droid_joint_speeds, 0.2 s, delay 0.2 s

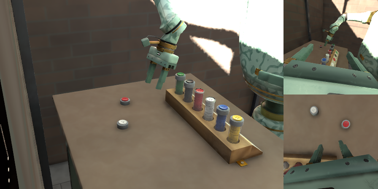R joints 99 44 -119 114 -141 69 58, 483 -195 98, 35 3 -94, 9 -100 1, 52. L joints 4 53 0 117 -68 73 -98, 380 201 269, 14 -99 -7, -99 -13 -10, 110. Torso joints 359. Base. Camera 1031 618 562, -46 -76 -46, -86 51 2

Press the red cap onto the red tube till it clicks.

[-0.15, 0.06, 0.02, -0.59, 0.41, -0.38, -0.54, 0.53, 0.00, 0.00, 0.01, 0.01, 0.00, -0.01, 0.01, 0.00, -0.004, 0.000, 0.000, 0.00]
